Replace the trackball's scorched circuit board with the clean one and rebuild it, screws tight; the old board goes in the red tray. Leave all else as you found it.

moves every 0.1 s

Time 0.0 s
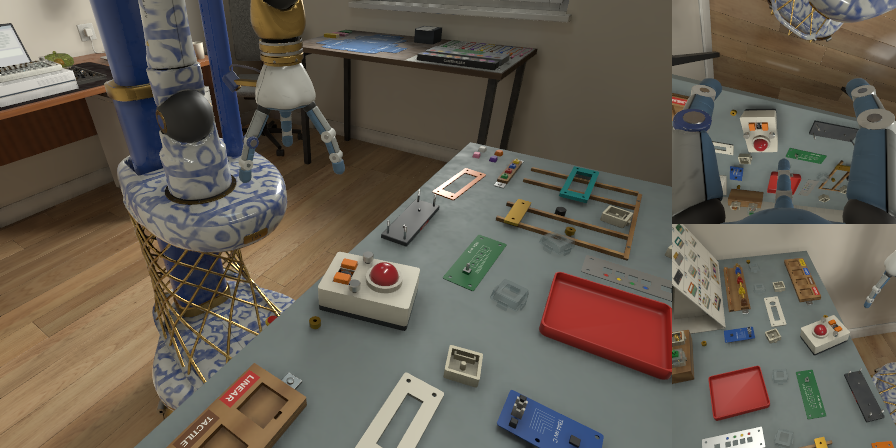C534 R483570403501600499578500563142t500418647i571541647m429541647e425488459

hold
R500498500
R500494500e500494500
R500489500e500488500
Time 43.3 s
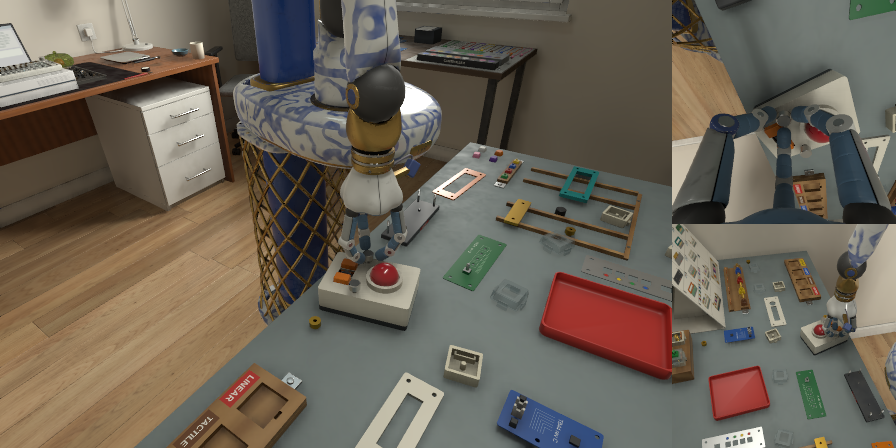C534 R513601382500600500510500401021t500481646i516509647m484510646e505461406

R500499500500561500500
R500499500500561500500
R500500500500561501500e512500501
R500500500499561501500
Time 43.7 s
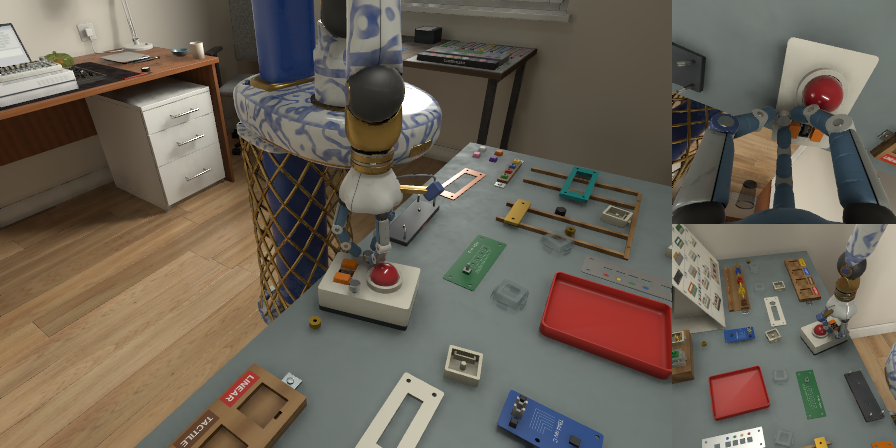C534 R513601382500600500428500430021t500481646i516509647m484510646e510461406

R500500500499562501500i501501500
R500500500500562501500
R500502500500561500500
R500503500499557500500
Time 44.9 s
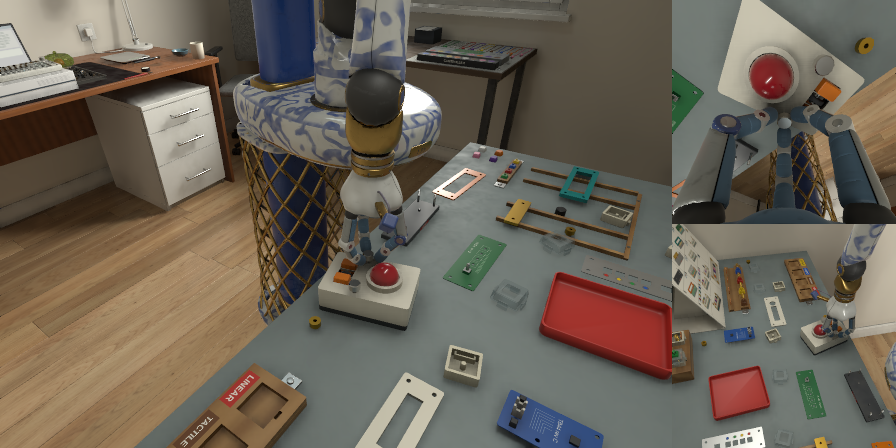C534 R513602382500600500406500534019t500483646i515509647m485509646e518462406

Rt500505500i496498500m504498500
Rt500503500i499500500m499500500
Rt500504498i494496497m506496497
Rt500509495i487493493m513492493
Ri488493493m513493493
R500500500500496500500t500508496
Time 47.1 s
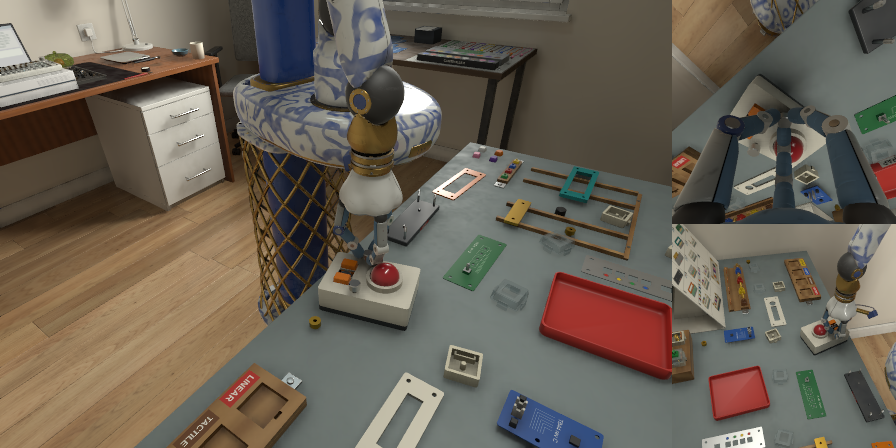C534 R513602382500600500600500490012t500487646i513506646m487507646e494463405

R501500500501439499500
R501500500500438500500e476508499
R501500500500439500500
R501500500500443499500
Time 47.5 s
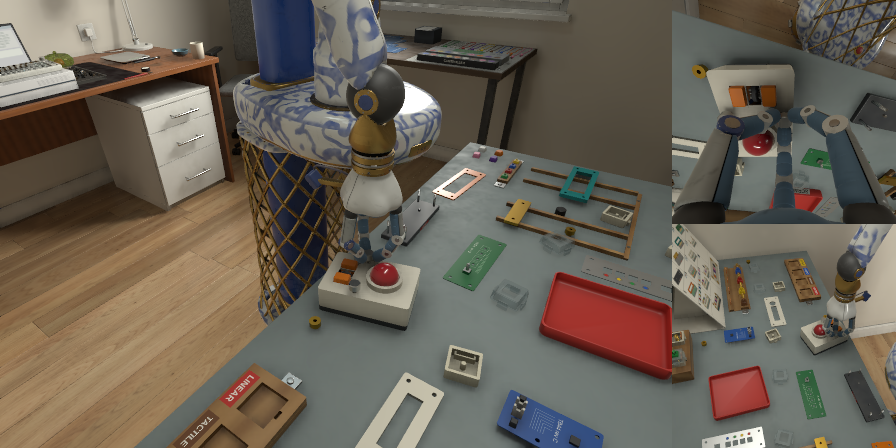C534 R513602382499600500570501571012t500487646i513506646m488508646e484466404

R501499501501463499500
R501498501
R501498501500498500500
Rt500510495i486495493m512492493
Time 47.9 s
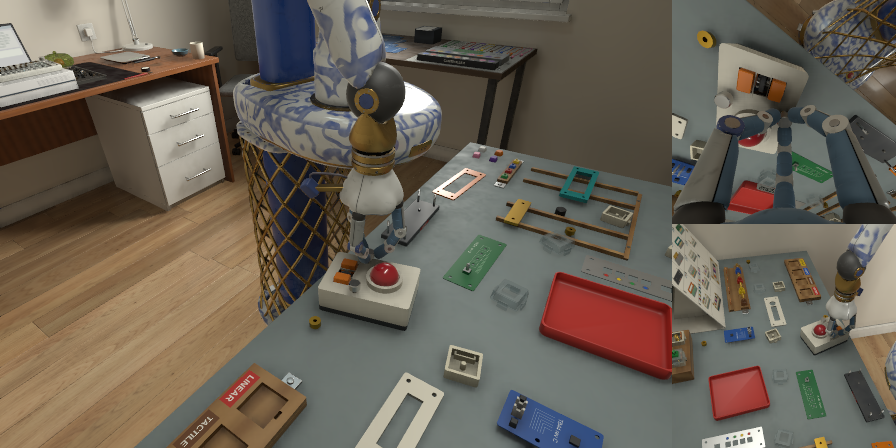C534 R513601382500600500552500585012t500487646i513506646m488508646e481467405

Rt500508496i488497495m510494495
hold
Rt500506497i491497496m508495496
Rt500502499i497498498m503498498
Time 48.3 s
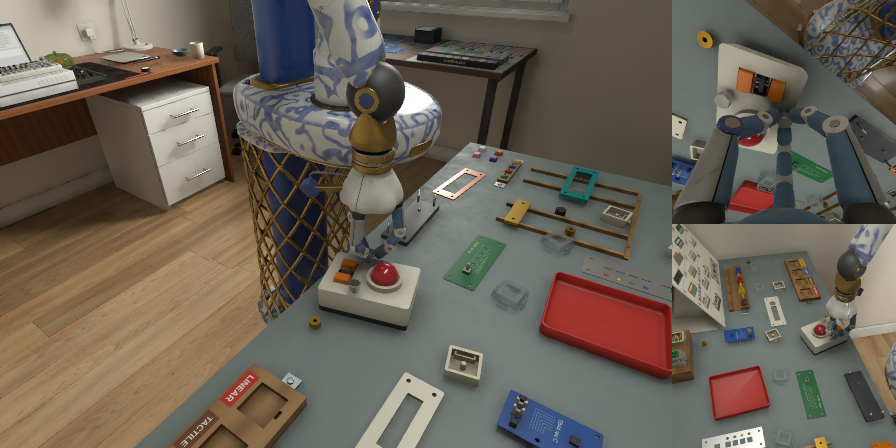C534 R513601382500600500552500585013t500487646i513507646m487508647e481467405

Rt500499500i500499500m500500499
Rt500499500i501500500m499500500
Rt500498500i501501500m499501500
Rt500498500i502501500m498501500
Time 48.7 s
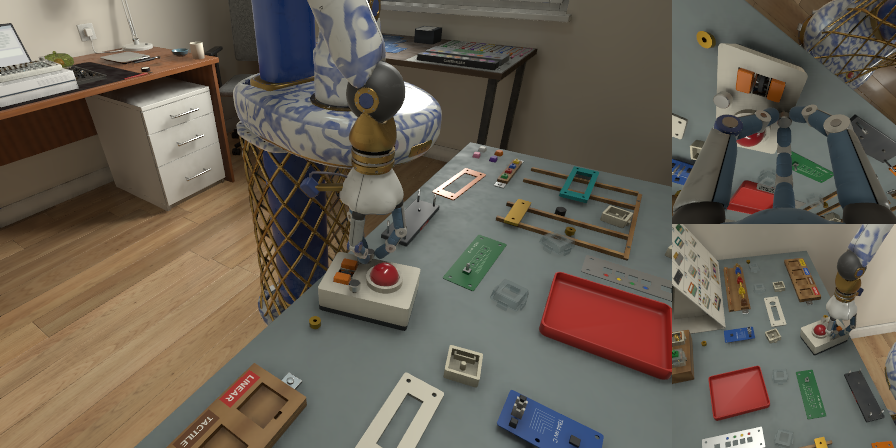C534 R513601382500600500553500585017t500484646i515508647m485509647e481467405

Rt500497499i502501499
Rt500498500
hold
hold
Rt500499500i500501501m499500500
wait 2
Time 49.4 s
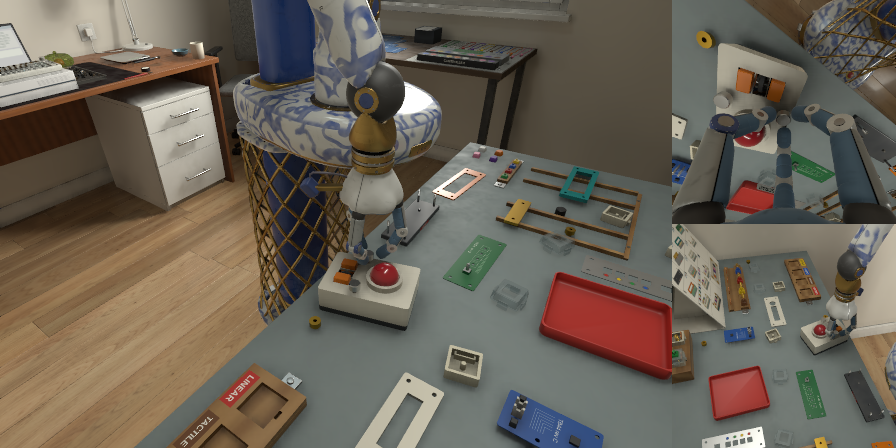C534 R513601382500600500553500585022t500481646i517509647m484509647e481467405

R500488500
R500477499500504500500
R499477498500519500500
R499486496500536500500
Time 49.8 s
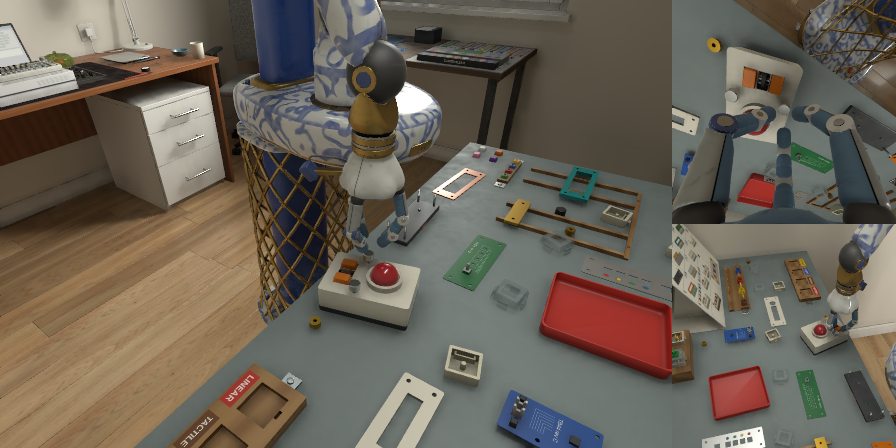C534 R513594382500600500562500578022t500481646i517509647m483510647e480463410

R498494494500547500500
R498498494500551501500
R498500494500552501500e513497499
R498501494500552500500
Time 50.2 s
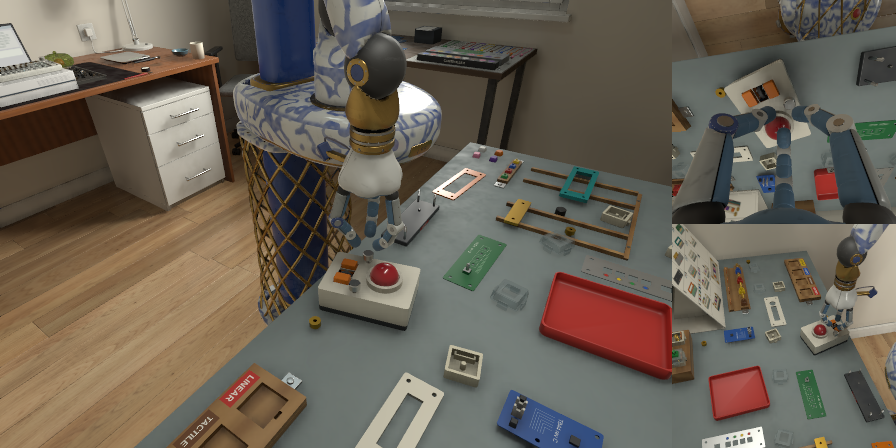C534 R513593379500600500598500519022t500481646i517509647m483509647e486460411

R497500494500552500500
R498500494500551501500
R498500494500552501500
R498500494499552501500
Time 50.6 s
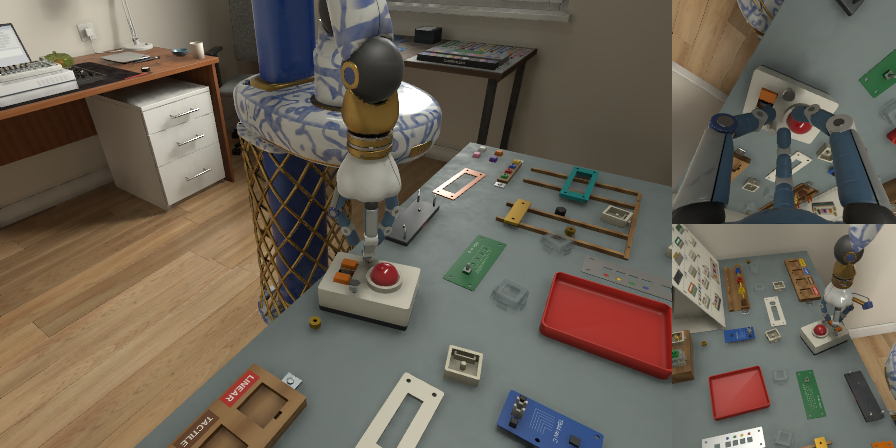C534 R512593377500600500589500454022t500481646i517509647m483509647e492459410

R497500494499552501500
R498500494500552500500
R498500494500551500500
R497500495500551501500
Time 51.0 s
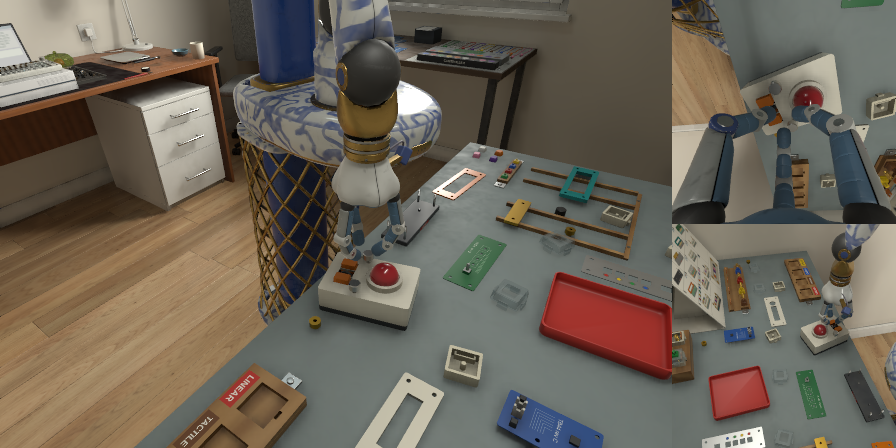C534 R511593374500600500523500403022t500481646i517509647m483509647e499458410

R498500495499551501500
R498500494499551501500
R497500494500552500500e511501497
R498500494500551500500e510502497
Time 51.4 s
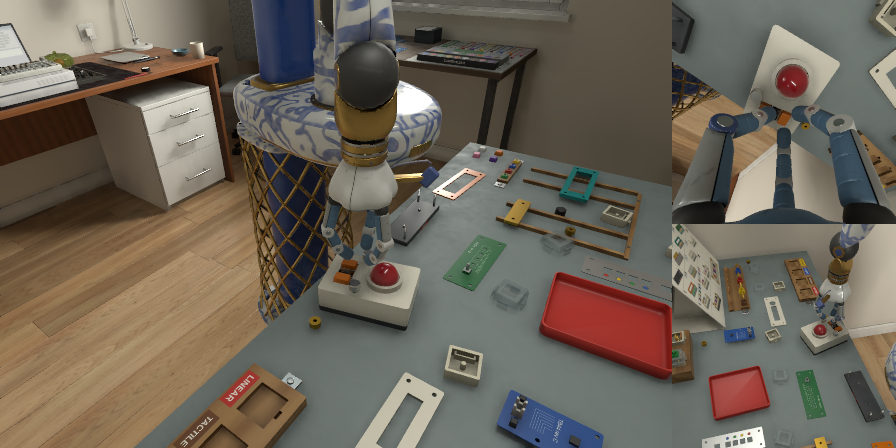C534 R510593372500600500451500413022t500481646i517509647m483509647e505458409

R498500494500552501500e512502498
R498500494500552501500e515502498
R498500495499552501500e515502498
R498500494499552501500e515502498
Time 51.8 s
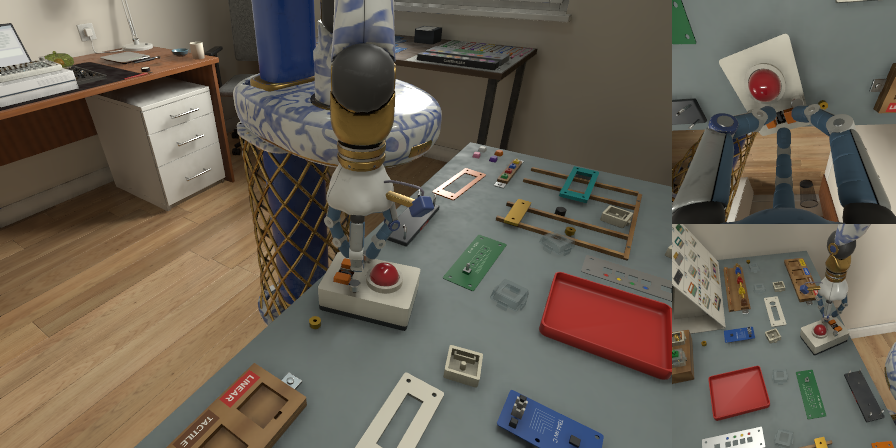C534 R509593369500600501407500463022t500481646i517509647m483509647e510459408

R498501494499551501500e516503497
R497501494500551500500e516504497
R497500495500551500500e516505498
R498500494500551501500e517505498
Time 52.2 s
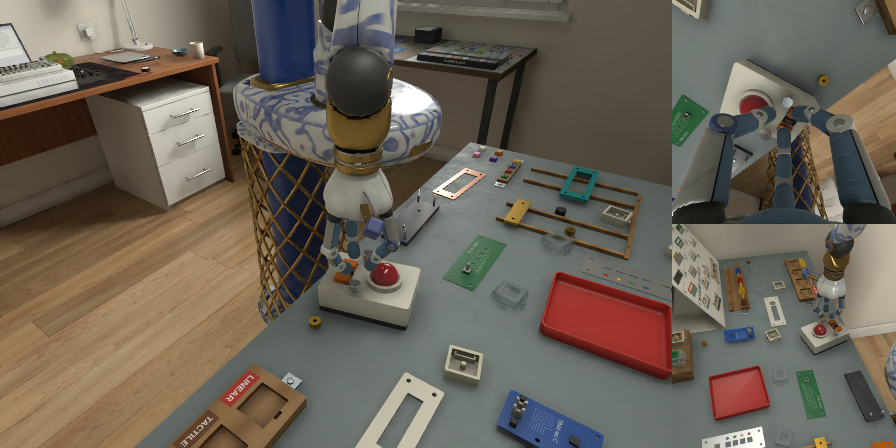C534 R508593367500600500410500545022t500481646i517509647m483509647e517461407

R499500494500548501500
R499500495499541501500
R499500498499525500500
R499500500500509500500
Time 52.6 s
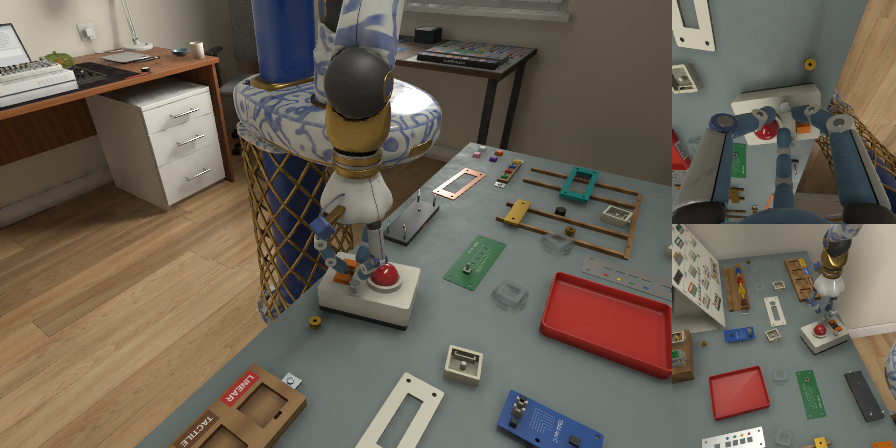C534 R507593365500600500449500586022t500481646i517509647m483509647e522462406

R499500500
hold
R500501500
R500510500
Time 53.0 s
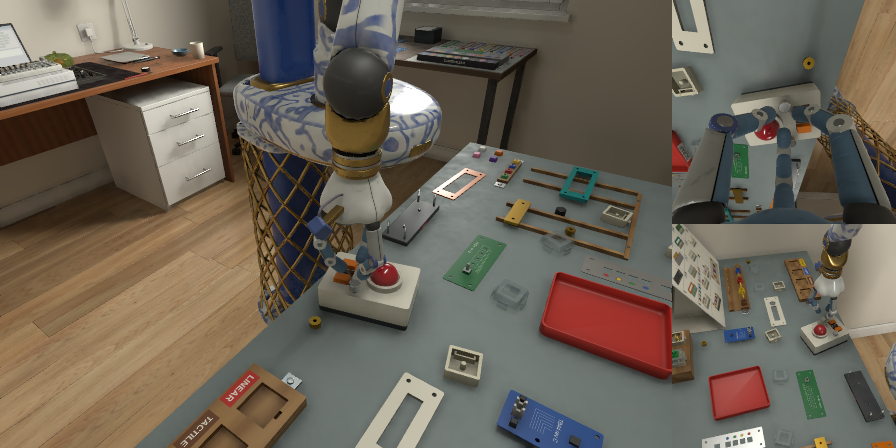C534 R507594365500600500450500586022t500481646i517509647m483509647e522463406

R500519499
R500521499
R500516500
R500509501
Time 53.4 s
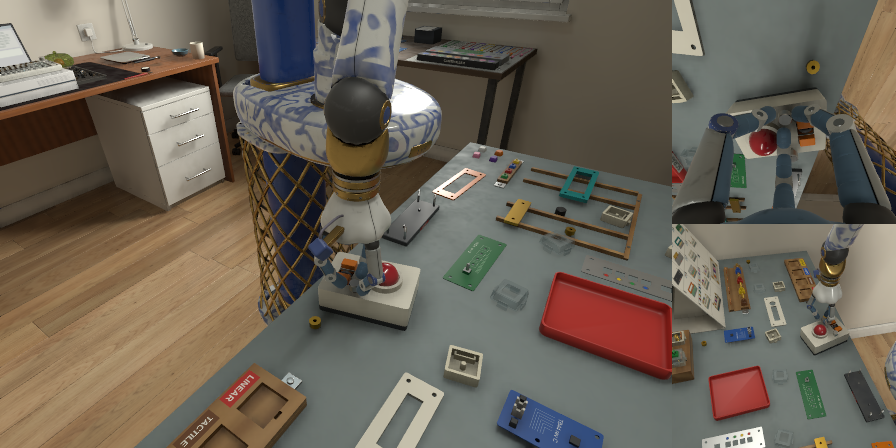C534 R507601365500600500450500586022t500481646i517509647m483509647e522467401

hold
hold
hold
Rt500504500i495497500m504498500
hold
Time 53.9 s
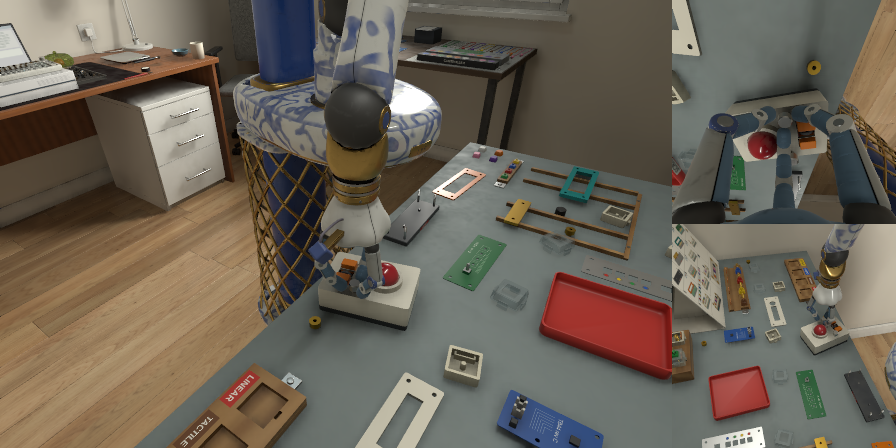C534 R507602365500600500449500586021t500481646i516509647m484509647e521468401

Rt500504501i495497500m505498500
Rt500504500i499500499m501500499
Rt500505500m500500499
Rt500501499i496498498m503498499
Rt500505497i489494495m510494496
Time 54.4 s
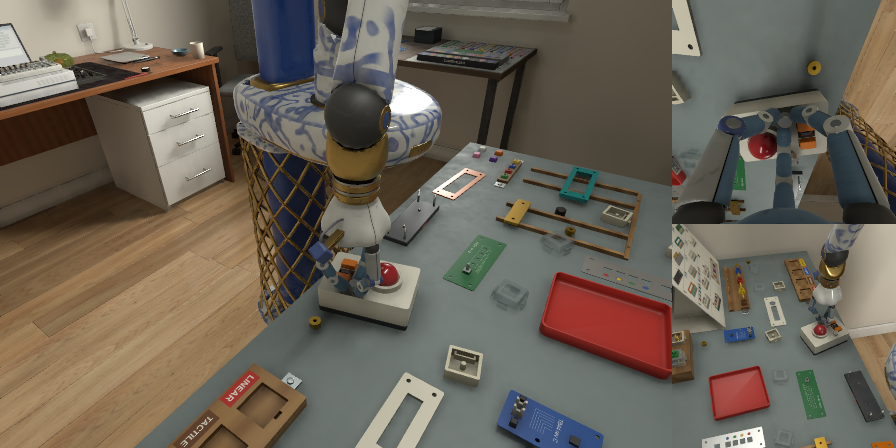C534 R507602365500600500449500586015t500486647i514508647m486508647e521468401

Rt500509495i484490492m516491492
Rt500513493i481489489m518490489
Rm517491490
R501500499500491500500
R501500500500476500500t500512494
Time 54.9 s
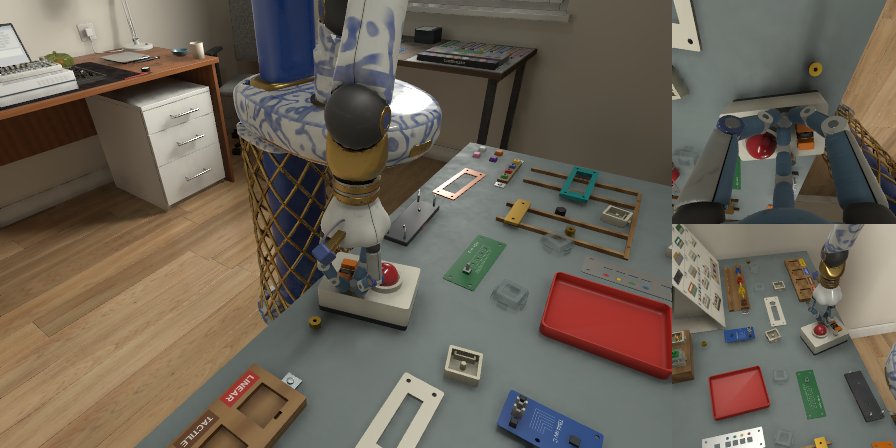C534 R507602365500600500442500581012t500487646i512507647m487507646e521468400

R501500500500464500500m517491490
R500500500500459500500
R500500500500458499500
R500501500500459499500
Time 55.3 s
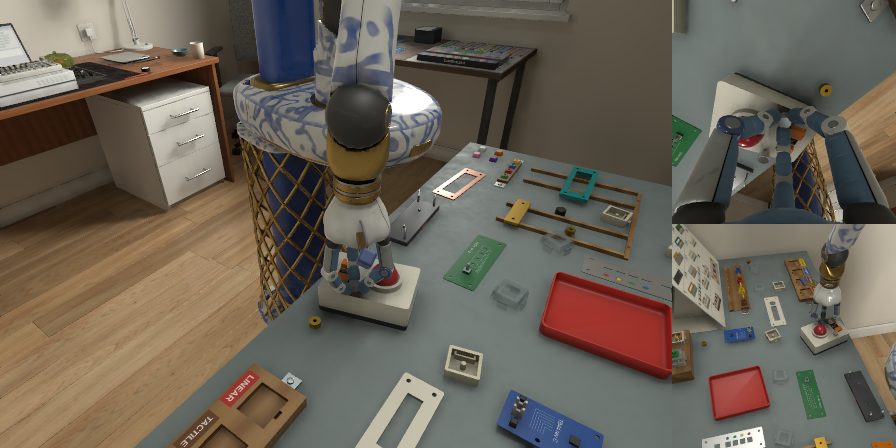C534 R507602365500600500406500535012t500487646i512507647m487507646e516467400

R500501500500468499500
R500500500500484500500
hold
Ri483490490m518492490
hold
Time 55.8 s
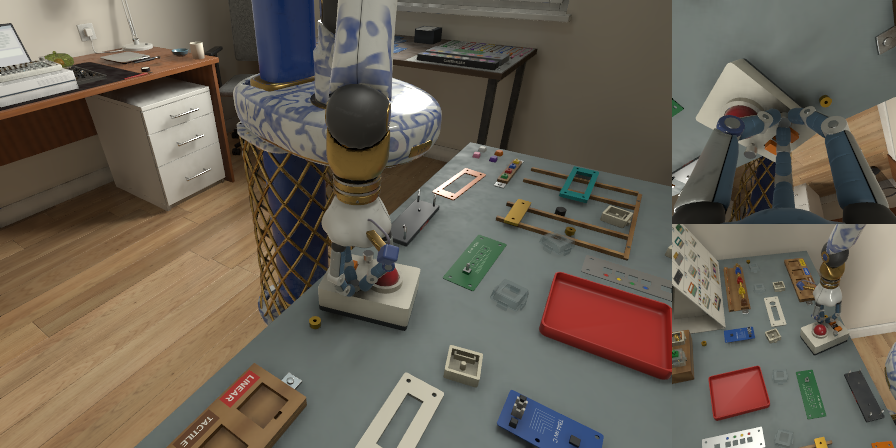C534 R507602365500600500401500514012t500487646i512507647m487507646e514467400

R500501500500488500500
R500501500500467500500
R500500500501451499500
R500500500501446499500e479500499
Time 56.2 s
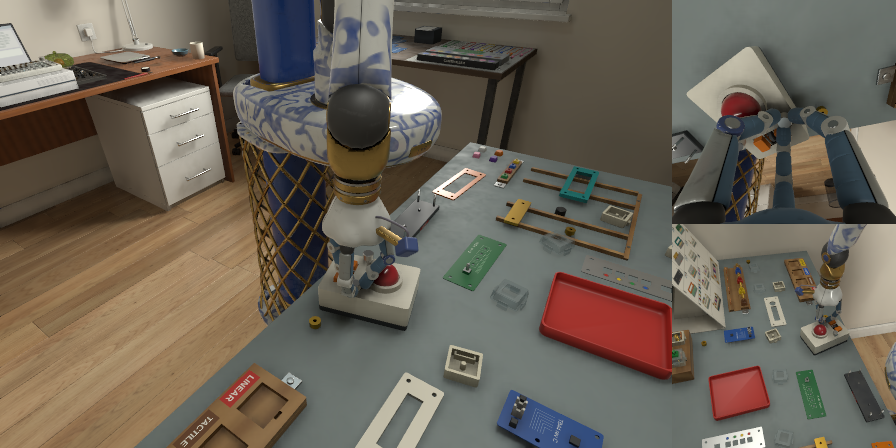C534 R507602365500600500403500474012t500487646i512507647m487507646e510466400

R500501500500445499500
R500501500500445499500
R500500499501445500500
R500500499501446500500
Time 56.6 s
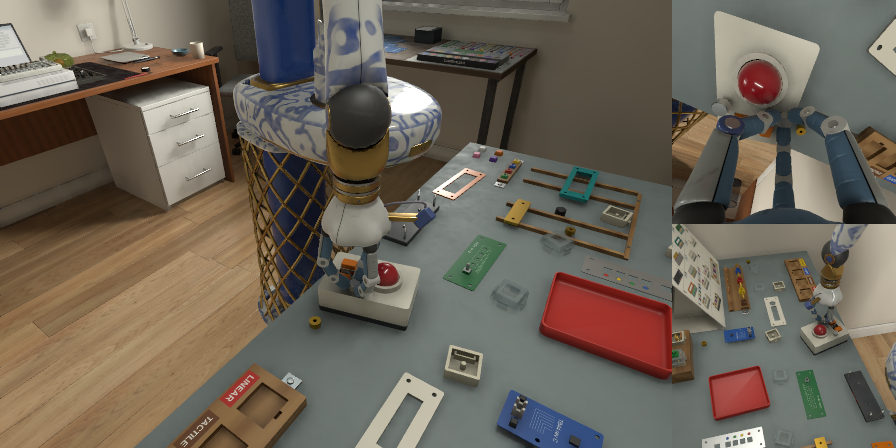C534 R507602365500600500452500412012t500487646i512507647m487507646e503466400

R500501499500446499500
R500501499500445499500m519493490
R501500499500445499500e478504501
R501501499501445499500
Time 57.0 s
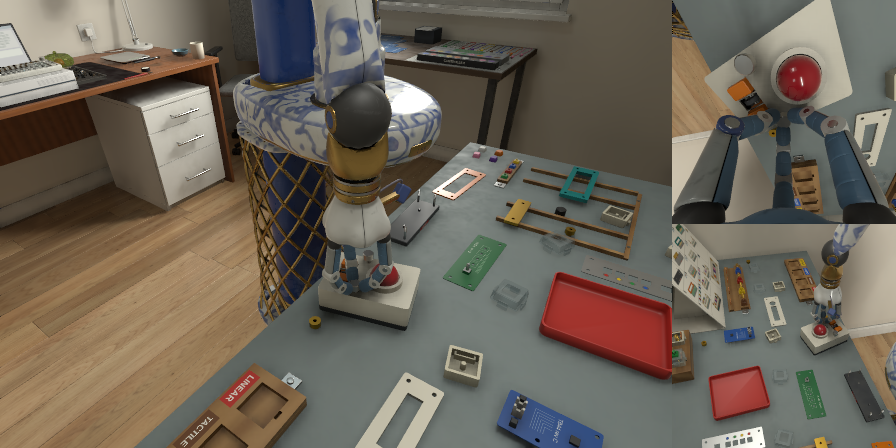C534 R507602365500600500529500404012t500486646i512506647m487506646e495467401

R501501499501446499500
R501500499500445500500
R501501500500445499500
R501501500500446499500
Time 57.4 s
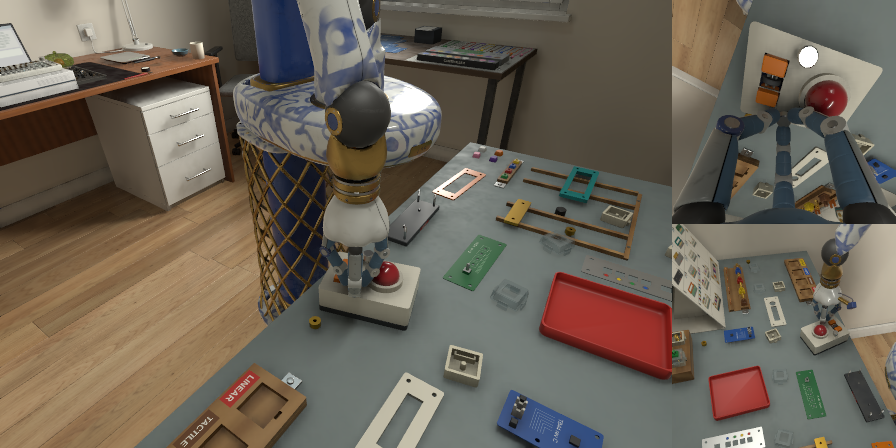C534 R507602365500600500584500445012t500486646i512506647m487506647e486470401

R501501500500445500500e480509501
R501501500500445500500
R501501500500457500500
R501501500500479500500
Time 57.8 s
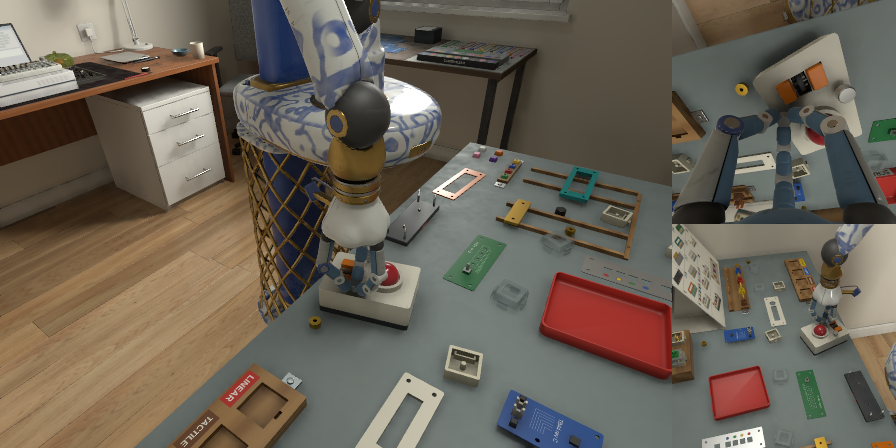C534 R507602365500600500597500526012t500486646i513506647m488507646e478473401

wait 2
Rt500510495i486494493m513495493
Rt500503499i495498498m504498498
Rt500499500i501500500m499500500
Rt500499500i501501500m499501500
Rt500498500i501501500m499501500
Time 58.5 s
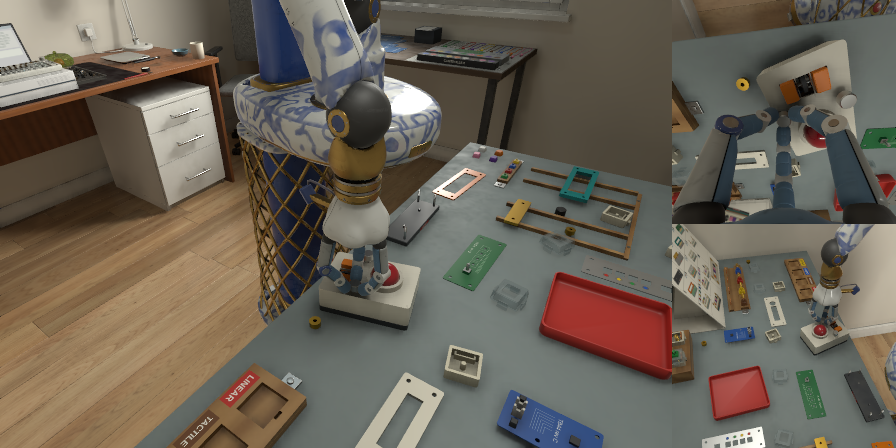C534 R507602365500600500595500531015t500484647i515506647m487507647e478473401

Rt500498500i501501500m498502500
Rt500497500i502502500m497502500
hold
Rt500499500i502502500
